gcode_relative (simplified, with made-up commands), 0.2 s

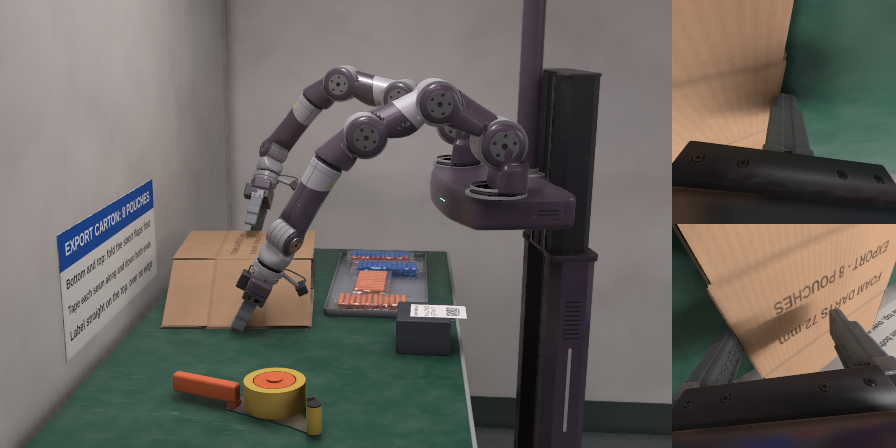R 587 -261 133, 26 52 -82, 7 83 55, 94. L 611 160 17, 46 -7 -88, 8 100 -3, 0. Base. Camera 532 1923 658, -7 -97 -23, -100 8 0

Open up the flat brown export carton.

T1 G91 G1 X1.4 Y16.8 Z25.4
T2 G91 G1 X-0.1 Y2.5 Z2.1 A-6.7 B0.6 C0.1 S0.1
